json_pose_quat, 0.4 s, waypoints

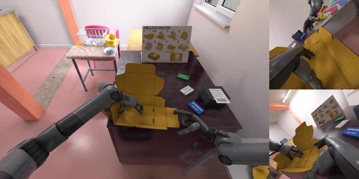R 436 -221 920, 8 96 -27, 100 -8 0, 96, tips 17 -13 122, 29 107 123, 6 107 125, -13 40 67. L 529 22 875, 8 -4 -100, -4 100 -4, 96, tips 16 17 119, 29 -106 123, 6 -107 125, -13 -40 67. Base. Head 0 46. Camera 129 1 1476, 70 0 -72, 0 -100 0
{"right": {"position": [0.436, -0.221, 0.920], "rotation": [0.410, -0.588, -0.538, -0.443], "gripper": 0.096, "thumb": [0.017, -0.013, 0.122], "index": [0.029, 0.107, 0.123], "middle": [0.006, 0.107, 0.125], "ring": [-0.013, 0.040, 0.067]}, "left": {"position": [0.529, 0.022, 0.875], "rotation": [0.038, -0.019, 0.999, -0.021], "gripper": 0.096, "thumb": [0.016, 0.017, 0.119], "index": [0.029, -0.106, 0.123], "middle": [0.006, -0.107, 0.125], "ring": [-0.013, -0.040, 0.067]}, "base": [0.000, 0.000, 0.000], "head": [0.000, 0.801]}

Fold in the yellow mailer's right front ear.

{"right": {"position": [0.428, -0.181, 0.908], "rotation": [0.405, -0.582, -0.538, -0.456], "gripper": 0.082, "thumb": [0.017, -0.001, 0.124], "index": [0.028, 0.097, 0.125], "middle": [0.006, 0.095, 0.125], "ring": [-0.013, 0.040, 0.066]}, "left": {"position": [0.530, 0.023, 0.869], "rotation": [0.033, -0.019, 0.999, -0.009], "thumb": [0.017, 0.018, 0.119], "middle": [0.006, -0.108, 0.125]}}
